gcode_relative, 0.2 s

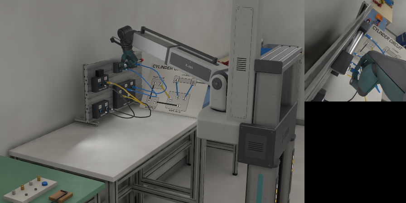R 751 -244 278, 13 33 -93, -8 -94 -34, 0, tips 18 38 104, 19 57 104, 7 32 70, -8 28 64, -17 31 56. Base. Camera -571 1953 809, 44 -85 -27, -89 -46 0

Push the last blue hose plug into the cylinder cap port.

G91 G1 X1.8 Y0.3 Z-0.2
